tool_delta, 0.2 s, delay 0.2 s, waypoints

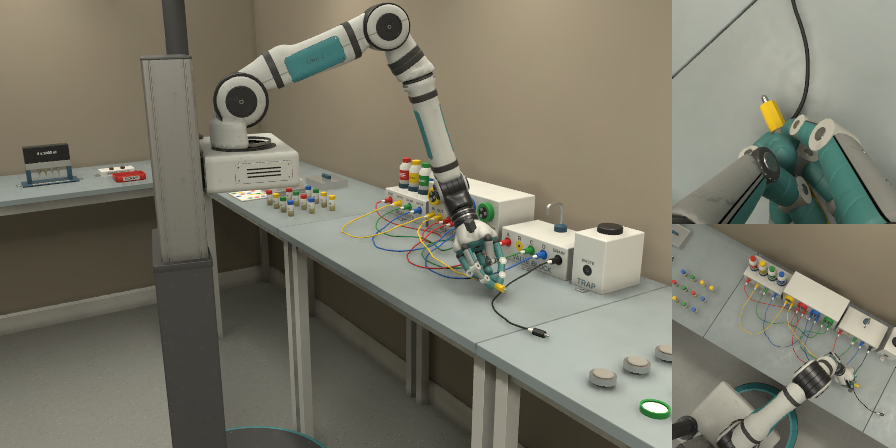R 342 544 1404, 30 76 -58, -36 65 67, 17, tips 0 30 94, 9 -2 147, -2 -7 133, 7 -11 113, -10 -2 148. Base. Camera 578, -1 27 96, 100 3 0

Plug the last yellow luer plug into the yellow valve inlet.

R494496483487496486501t500498504i495500497m499499500r503497493l507501496 B500500500
